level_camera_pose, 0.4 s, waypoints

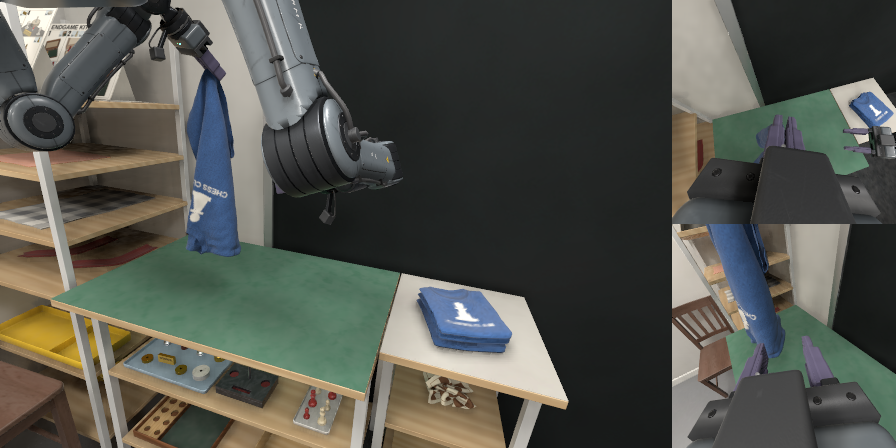R -105 196 831, -70 31 64, 67 0 74, 50. L -311 -63 943, 44 66 61, 74 11 -66, 7. Base. Camera 571, 2 33 94, 100 -7 0
R474549458430531564567500574050 L422484486544566561574511434007 B500500500

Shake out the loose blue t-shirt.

R474549458430533564567500574054 L423484486544566561573513432005
